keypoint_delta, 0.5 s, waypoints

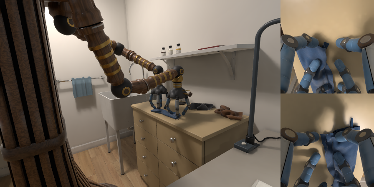R 236 326 940, -2 100 0, -97 -2 26, 54, tips 0 -38 179, 38 0 179, 0 35 177, -38 0 179. L 134 317 1081, 0 100 -2, 26 1 96, 59, tips 0 39 179, 40 0 179, 0 -39 179, -40 0 179. Base. Camera 494, -1 18 98, 100 7 0

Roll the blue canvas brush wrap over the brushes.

R499502500496499500508501497t500505500i495500500m501498501r505500500 L499500501500499489505500508t500495500i495500500m500505500r505500500 B500500500
